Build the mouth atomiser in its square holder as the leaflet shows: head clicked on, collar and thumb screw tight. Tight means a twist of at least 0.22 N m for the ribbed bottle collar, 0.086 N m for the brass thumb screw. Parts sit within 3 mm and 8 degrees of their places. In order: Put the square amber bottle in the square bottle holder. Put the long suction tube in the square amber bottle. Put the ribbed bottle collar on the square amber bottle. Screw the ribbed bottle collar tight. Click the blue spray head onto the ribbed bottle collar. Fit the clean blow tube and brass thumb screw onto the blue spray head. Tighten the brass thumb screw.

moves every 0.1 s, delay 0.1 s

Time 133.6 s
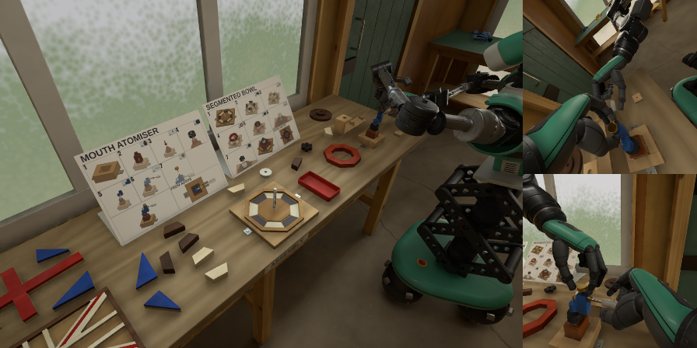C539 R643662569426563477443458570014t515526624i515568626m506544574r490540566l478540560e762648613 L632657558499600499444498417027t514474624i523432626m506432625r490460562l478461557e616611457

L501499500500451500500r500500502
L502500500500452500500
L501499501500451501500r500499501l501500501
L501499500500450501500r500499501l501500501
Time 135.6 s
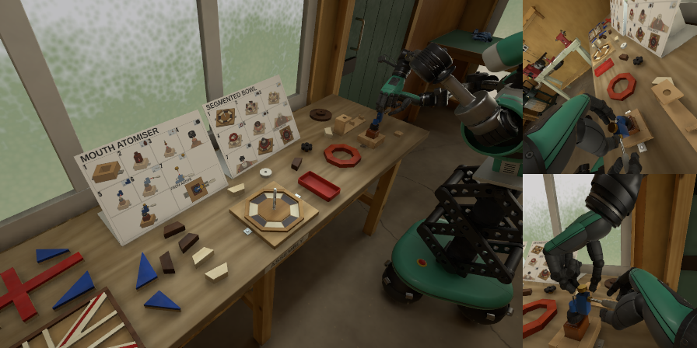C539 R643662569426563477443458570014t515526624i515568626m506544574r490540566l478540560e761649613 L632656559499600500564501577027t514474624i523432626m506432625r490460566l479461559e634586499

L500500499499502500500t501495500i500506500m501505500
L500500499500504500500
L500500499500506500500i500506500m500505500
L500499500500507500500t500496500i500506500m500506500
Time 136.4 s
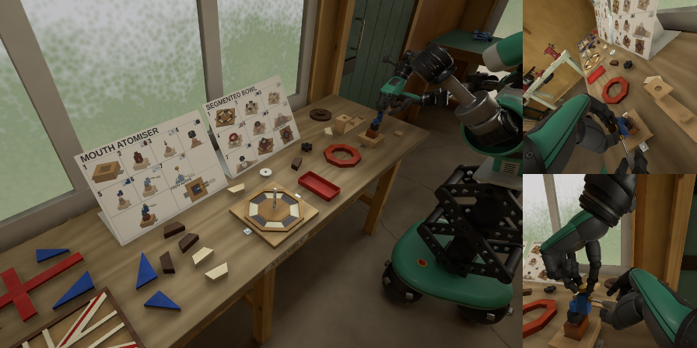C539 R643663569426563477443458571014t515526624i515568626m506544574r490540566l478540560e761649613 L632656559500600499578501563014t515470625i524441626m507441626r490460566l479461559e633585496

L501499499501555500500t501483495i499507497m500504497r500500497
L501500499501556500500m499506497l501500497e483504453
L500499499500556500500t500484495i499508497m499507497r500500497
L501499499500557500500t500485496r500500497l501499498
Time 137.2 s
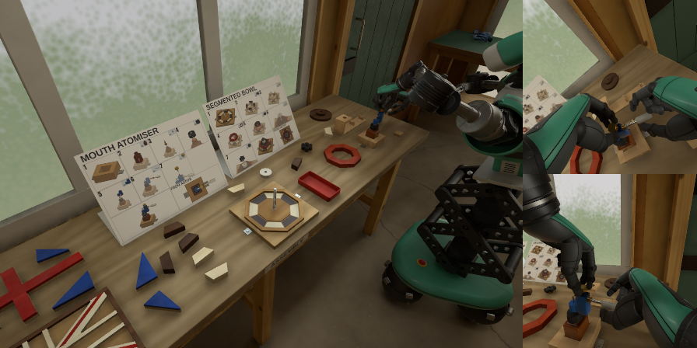C539 R643663569426563477443458570014t515526624i515568626m506544574r490540566l478540560e761649613 L632657558500600498564499423011t516467624i525441625m506440626r490460561l479460555e621595460

L499500499501549499500
L499500500501548499500
L498500500500548499500r500499498l500499498e492525504
L498500500500550499500
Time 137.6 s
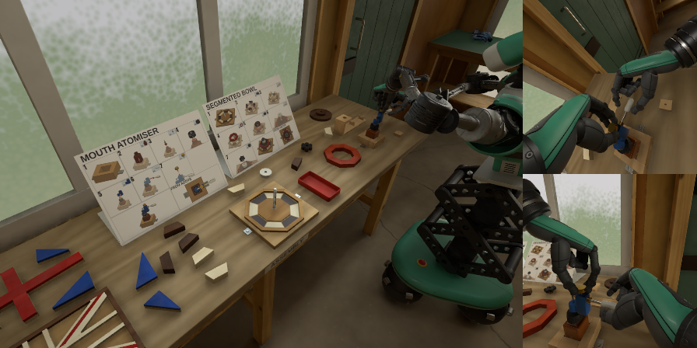C539 R643662569426563477443458571014t515526624i515568626m506544574r490540566l478540560e761649613 L633657558499600499497499400011t516467624i525441625m506440626r490459558l479459553e618605451

L499500500500553498500
L499500500500555499500r499498499
L499500501499557499500
L500500501499557499500
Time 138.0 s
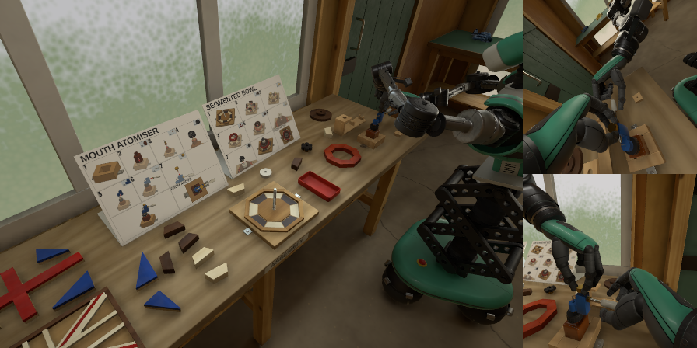C539 R643662569426563477443458571014t515526624i515568626m506544574r490540566l478540560e761649613 L632657558498600500430499429011t516467624i525441625m506440626r490458556l478458551e615613460

L500500501499557499500e503504556
L500500501499557499500e508499556
L501500501499551499500e511494548
L501500500498530499500
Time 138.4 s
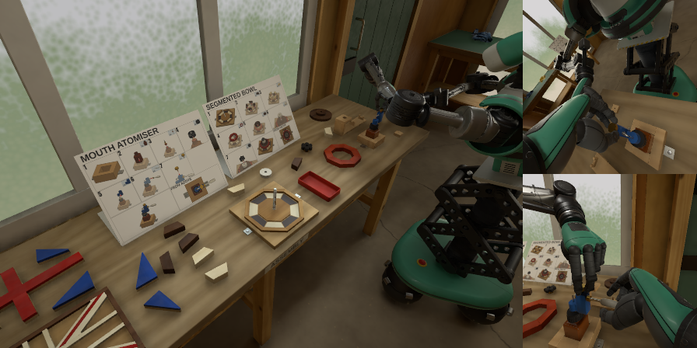C539 R643663569426564477443458571014t515526624i515568626m506544574r490540566l478540560e761649613 L631657559499600500400499503011t516467624i525441625m506440626r490457556l478458551e616614481

hold
L500500499499501500500
hold
hold
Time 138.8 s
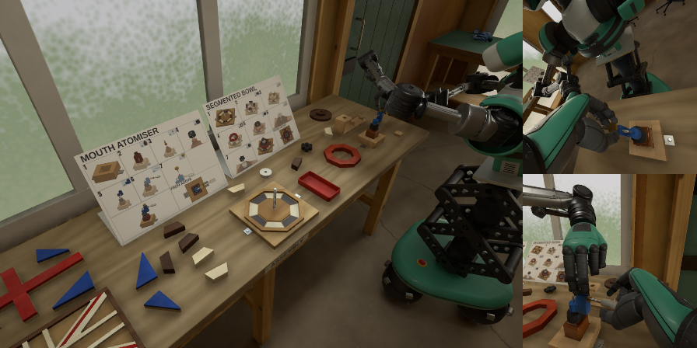C539 R643662569426563477443458570014t515526624i515568626m506544574r490540566l478540560e761649613 L631657559500600499404500529011t516467624i525441625m506440626r490457556l478458551e618613488

L501500500500498500500t500490497i498506498m500506497
L500500500500496500500t500497499i499502499m500502499
L500499499500491500500t500501500i500499500m500499500
L500499499500483500500t500501500i500498500m500499500
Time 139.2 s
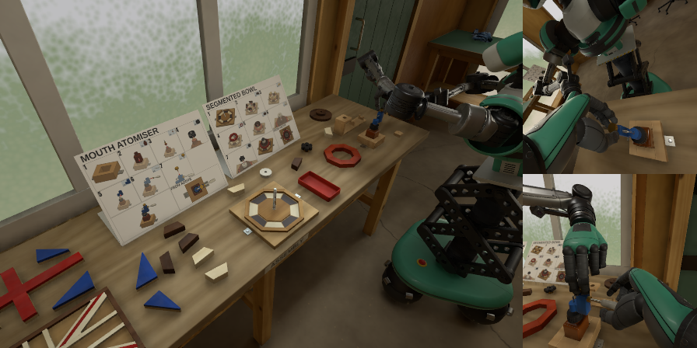C539 R643663569426563477443458571014t515526624i515568626m506544574r490540566l478540560e761649613 L632657559500600499404500526012t515468624i524441625m506440626r490457556l478458551e618613488

L500500499500469500500t501502500i500498500m500498500e494498471
L500500499500456500500t501502500i500497500m500498500
L500499499500449500500t500506500i500493500m500493500r500501502l500501501
L501499499501448500500t500505500m500493499r500502504l500501504e497499450
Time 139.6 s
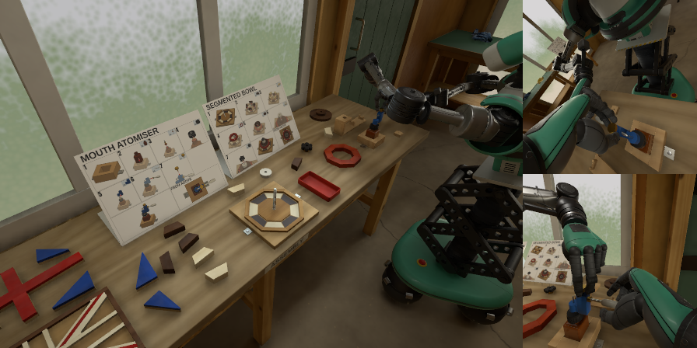C539 R643662570426563477443458570014t515526624i515568626m506544574r490540566l478540560e762648613 L632657559499600499401499485017t516470625i524439625m506437626r490457556l478458551e615613477

L501499500501447500500t499503500m500495499r500501503l500501503
L501499500501447500500i499498500m500499500r500501506l501501505e503491458
L501499500501449500500m500501500
L501498499501450500500r500500504l500500503
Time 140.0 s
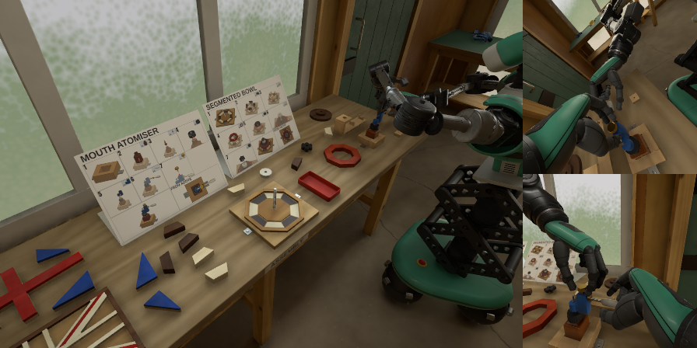C539 R643663569426563477443458571014t515526624i515568626m506544574r490540566l478540560e761649613 L632657559499600498438498422028t515475625i524432625m506431625r490459560l478460555e616611459

L502499499501451500500r500500502l500500502
L501499500501452500500r500500502e506484492
L501500501500451500500
L501499501500451501500l501500501
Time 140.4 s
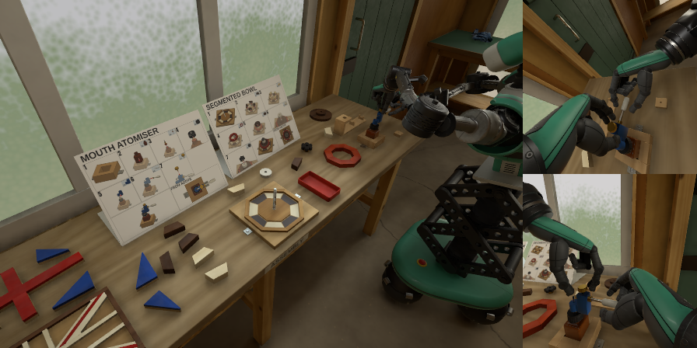C539 R643663569426563477443458570014t515526624i515568626m506544574r490540566l478540560e761649613 L632657558500600499504499400027t515474625i524432625m506432625r490459564l478460558e618607451

L501499501500450501500r500500501
L500499501500448501500e505475537
L500499501500447501500l500501501
L500499501499447501500e511475550
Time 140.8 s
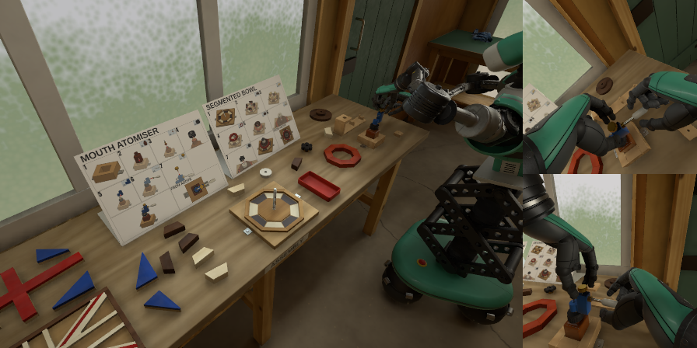C539 R643663569426563477443458571014t515526624i515568626m506544574r490540566l478540560e761649613 L632657558501600499569499427027t515474625i523432625m506432625r490459566l479460559e619598460

L500499501499448501500
L500499501499448501500e516485552
L500500500498447501500
L500500500498447500500e520490545
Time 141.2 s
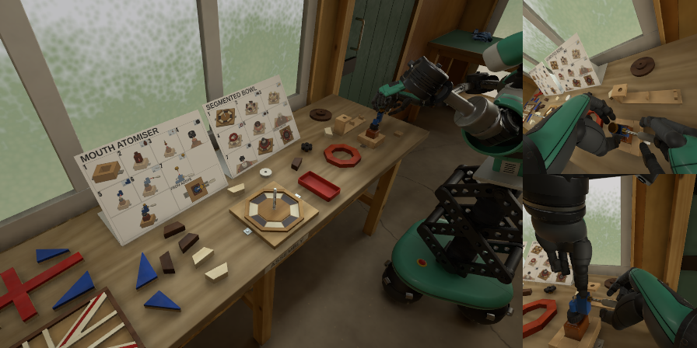C539 R643663569426563477443458571014t515526624i515568626m506544574r490540566l478540560e761649613 L632657559500600501600500494027t515474625i524432625m506432625r490459566l478461560e624590480

L501500501499448500500e526485541
L501499501499448500500e525487534
L501498500499461500500
L500499500499481500500
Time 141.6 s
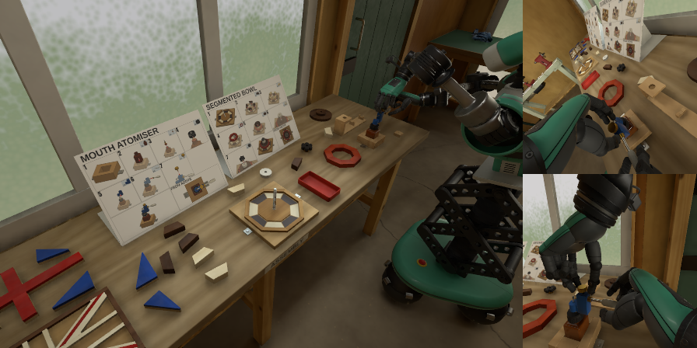C539 R643662569426563477443458571014t515526624i515568626m506544574r490540566l478540560e761649613 L632657559500600500577500564027t515474625i524432625m506432625r490459566l478461560e633586496

hold
hold
Rt500501500i500498500 Lt500499500i500501500m500501500
R503499501t500505500i500493500 Lt500494500i500505500m500505500
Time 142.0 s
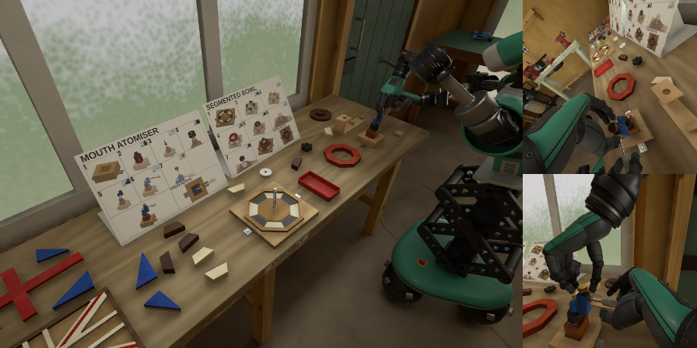C539 R643663569426563477443458570014t515526624i515568626m506544574r490540566l478540560e761649613 L632657559500600499565501576027t515474625i524432625m506432625r490459566l478461560e634586499

R504499501 L500499500
Rt500505500i500493500 Lt500494500i500505500m500505500
Rt500505500i501493500 Lt500495500i500505500m500505500
Rt500505500i501493500 Lt500495500i500505500m500505500
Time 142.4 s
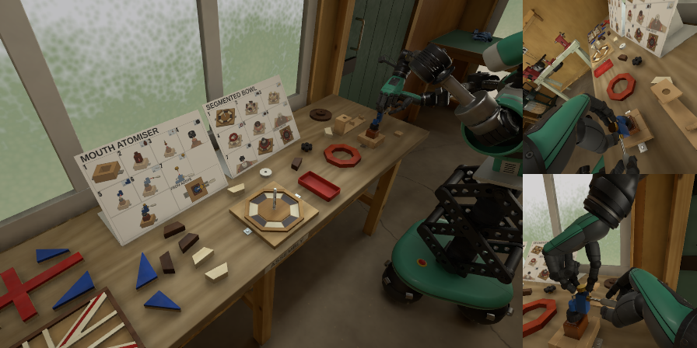C539 R644662570426563477443458570006t515531625i515561626m506544575r490540566l478540560e763649613 L632656559500600499565501576017t515469625i524437625m506437625r490459566l478461560e634586499

Rt500505500 Lt500500499i500501500m500505500
Rt501503499i501494498m500500499 Lt501490497i499505498m500504498r500500499l501500499
R500500500t501507497i502490496m500500498r500501498l501500499 Lt502480493i498509497m500507496r500500497l501500497
Rt501511496i502487495m501500497r500500497l501500497 Lt502476491i498511496m499509495
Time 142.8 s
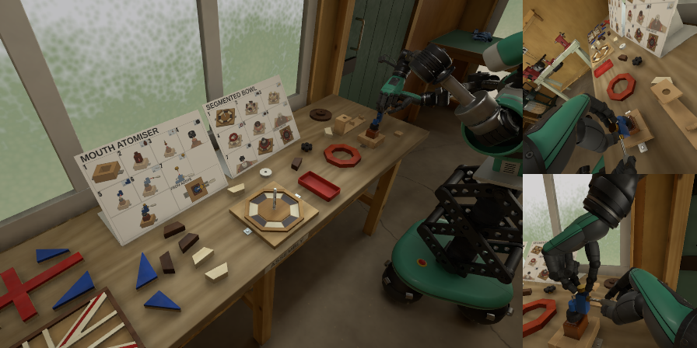C539 R644662570426563477443458571003t515533625i516558627m506544575r490540566l478540560e763649613 L632656559500600499565501576014t515468625i524439626m506440626r490459566l479461560e634586499

Rt501513496m501500497 Lr500500497l501500497
Rm500500497r500500497 L500499500501504500500t502477491i498512496m499510495r500500497l501500497
Rm500500497r500500497l501500498 L500499499500521500500t503477491m500511495
R500499500i502488496m500500497r500500497l501500498 L500499499500539500500r500500497l500500498e494492478
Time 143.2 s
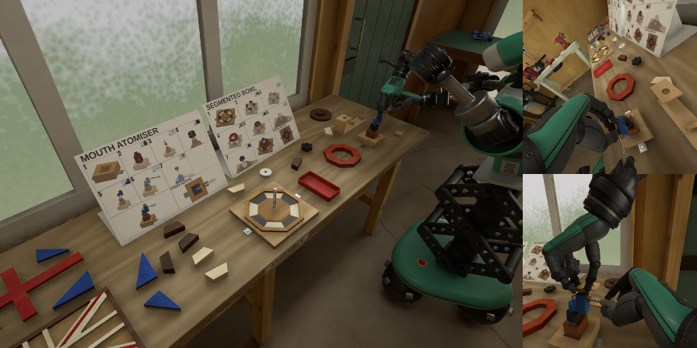C539 R644662570426563477443458570002t515533624i516556626m507544571r490540563l479540557e762649613 L632657559500600499566501575011t515466624i523439625m505440625r490460562l479461556e634586499

L500499499500549500500r500499497l500500498
R500499500m500500497r500500497l500500498 L500499499500552500500t502475490i498513495m500511495l500500498e488495462
L500499498500553500500r500499497l500499498
R499499500m500500497r500501497l500500498 L500499498501553500500e483508452
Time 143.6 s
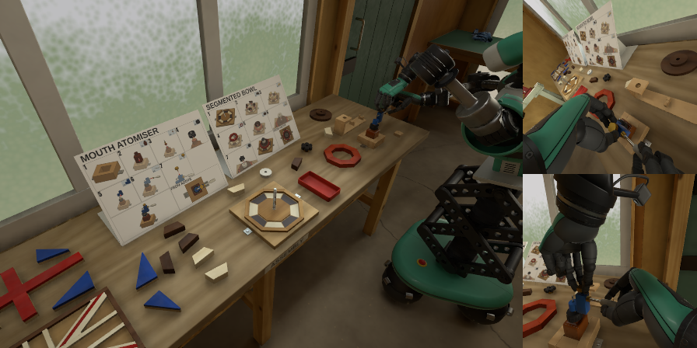C539 R644662570426563477443458570002t515533624i516557626m507544568r491540560l479540555e762649613 L632657559500600499598500520011t515466624i523439626m506440625r490459559l479461553e630584487

L500499499501552500500r500499498l500499499
Rm500500497l500501498 L500499499501552500500e484520449
R500499500 L500500499500553500500e483532450
Rm500501498r499501499 L500499499500553500500r499499499l500499499
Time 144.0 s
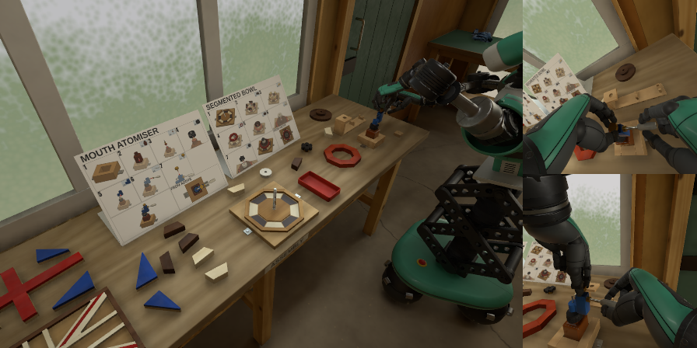C539 R643662570426563477443458571002t515533624i516556626m507544565r491541557l479540552e762648613 L632657559500600499585499448011t515466624i524440625m506440625r490458557l479460552e623589468

L499499499501551499500
L499499499501550499500
Rr500502499l500501499 L500500499501549499500
L500500500501548499500
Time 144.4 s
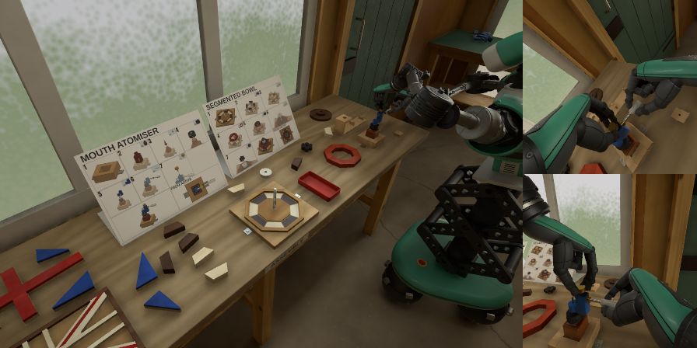C539 R643662570426564477443458570003t515533624i516556626m507545563r490541557l479541551e762648614 L632657558500600498527498404011t517466624i524439625m506441625r490457556l478459551e619602452

L500499500501534499500t498476491m500509496l500499500
L500499500501516500500t495483494i499511497m500505498
L501499500t494481493i499512496
Lt494478491i498513495m500506497
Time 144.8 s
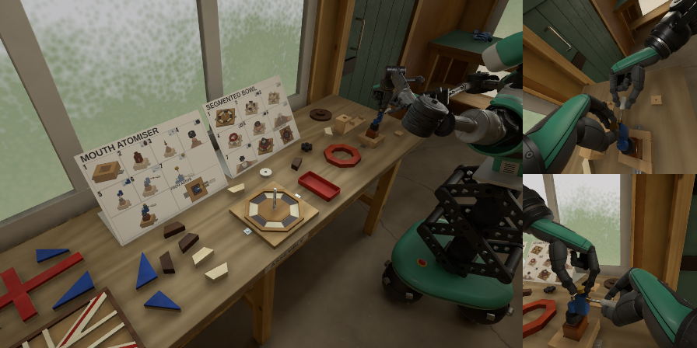C539 R643662570426564477443458571003t514533624i516556626m507545563r490543556l478542551e762648614 L632657558500600499480499402010t520466624i524438626m506443624r489457556l478458551e618608451

Lt494476490i497515495m500508496
L501500500500501500500
L500500500500515500500t494476490
L500500500499534500500
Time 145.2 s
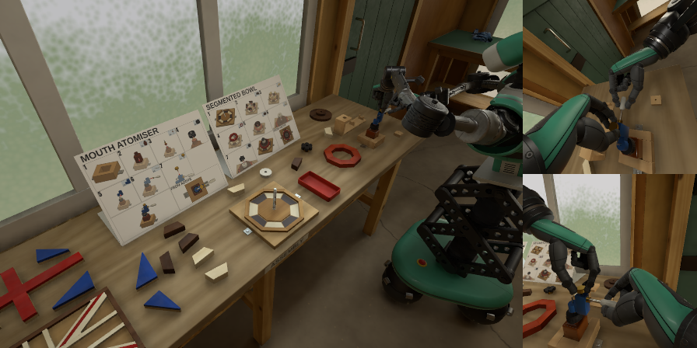C539 R643662570426564477443458570003t514533624i516556626m507545563r490543556l478542551e762648614 L632657558500600500479500402010t519465624i524439626m506442625r489457556l478458551e618608451

L500500500500533500500
L501500500500517500500t493477490i498514494
Lt492483494i498511496m500505498
L502499499500501500500t492480492i498512495m500506497
